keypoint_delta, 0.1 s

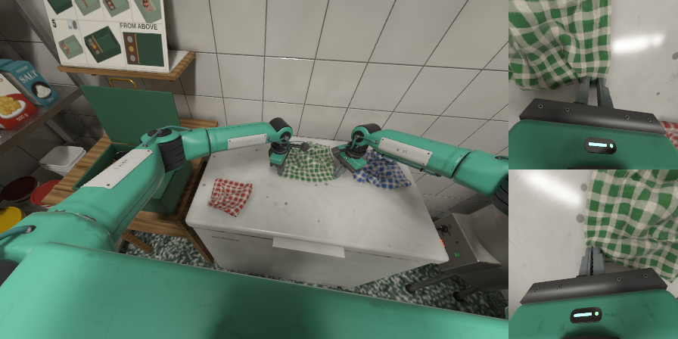R 348 639 475, -16 98 -8, -45 0 89, 2. L 115 638 499, 13 99 -6, -43 0 -90, 15. Base. Head 9 52. Camera 653, 0 79 62, 100 0 0

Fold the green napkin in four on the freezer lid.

R500502500502500495498501503 L501502499500500504496500496 B500500500
